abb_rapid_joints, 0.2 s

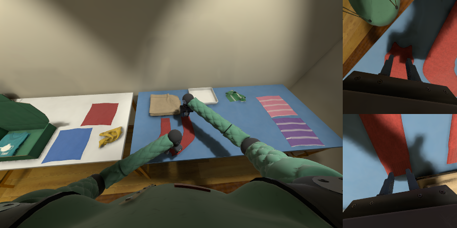R joints 30 28 -45 91 39 -94 38, 747 -172 847, 1 0 -100, -2 100 0, 32. L joints 15 20 -61 113 23 -102 11, 451 -48 830, 0 0 -100, 81 58 0, 34. Torso joints 916. Base. Camera 137 -7 1668, 61 -4 -79, -6 -100 0
T_ROB_R: MoveAbsJ [29.9,27.7,-45.4,90.6,39.1,-93.7,38.4], vmax, fine, tool0;
T_ROB_R: g_MoveTo 32.3;
T_ROB_L: MoveAbsJ [15.1,20.0,-60.6,113.3,22.9,-102.1,10.8], vmax, fine, tool0;
T_ROB_L: g_MoveTo 33.8;
Set_torso [916.2];
Set_base [0.0,0.0,0.0];

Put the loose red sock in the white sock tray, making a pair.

T_ROB_R: MoveAbsJ [29.0,27.5,-45.8,89.0,38.4,-91.9,37.8], vmax, fine, tool0;
T_ROB_L: MoveAbsJ [14.8,20.0,-60.8,112.6,22.6,-101.2,10.6], vmax, fine, tool0;
